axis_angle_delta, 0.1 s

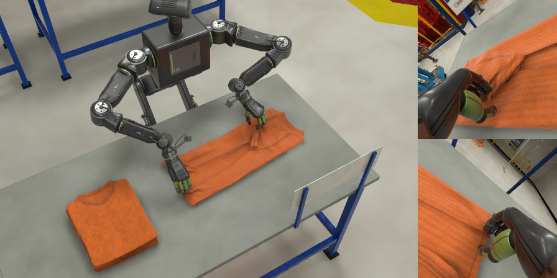R 579 -273 31, 13 1 -99, 99 1 13, 32, tips 15 23 124, 21 70 125, 4 70 125, -13 71 122, -28 73 109. L 440 182 36, 4 2 -100, -89 -46 -4, 32, tips 14 -23 124, 21 -71 126, 4 -71 125, -13 -71 122, -28 -73 109. Base. Camera 1640 -739 1721, -56 31 -77, 50 87 -1

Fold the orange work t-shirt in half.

right position: -0.7 0.0 -0.2; rotation: 0.01 1.00 0.00 4.1; gripper: 3.5; thumb: 0.0 -0.1 0.0; index: 0.0 0.1 0.0; middle: 0.0 0.1 0.0; ring: 0.0 0.1 0.0; little: 0.0 0.1 0.0
left position: -0.7 -0.3 -0.1; rotation: -0.30 0.83 0.47 2.2; gripper: 3.5; thumb: 0.1 0.1 0.0; index: 0.0 -0.1 0.0; middle: 0.0 -0.1 0.0; ring: 0.0 -0.1 0.0; little: 0.0 -0.1 0.0
base: 0.0 0.0 0.0
